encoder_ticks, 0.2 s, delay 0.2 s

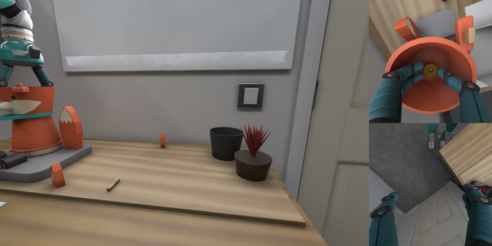R joints 127 58 -74 84 -58 110 152, 418 -135 407, 0 0 -100, 0 100 0, 126, tips 0 -75 146, 12 74 147, -12 74 147. L joints 87 127 -94 79 -69 85 164, 200 716 184, -2 0 -100, -96 -26 2, 25, tips 0 22 145, 12 -21 146, -12 -21 146. Torso joints 480. Base. Head 46 13. Camera 173 67 226, 68 70 -22, 72 -70 0
3492,2703,1211,3009,1385,3305,3775,126,0,-75,146,12,74,147,-12,74,147,3035,3494,975,2948,1266,3017,3909,25,0,22,145,12,-21,146,-12,-21,146,480,0,0,2048,2570,2195

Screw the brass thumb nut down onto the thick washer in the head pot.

3492,2703,1211,3009,1385,3305,3775,126,0,-75,146,12,74,147,-12,74,147,3046,3494,965,2949,1263,3015,3920,6,0,12,143,12,-11,145,-12,-12,145,480,0,0,2048,2568,2196
